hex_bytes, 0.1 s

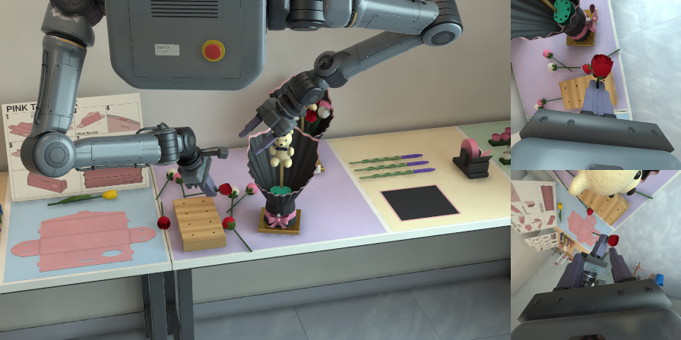R -3 907 1723, -68 74 0, 63 58 -52, 48. L -110 1039 1692, 35 88 32, -16 39 -91, 3. Base. Camera 1227, 0 50 87, 100 -1 0

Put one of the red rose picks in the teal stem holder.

7F688385986D7AF83F7CB88D7BC7DC82D85E6D1FF4800800800
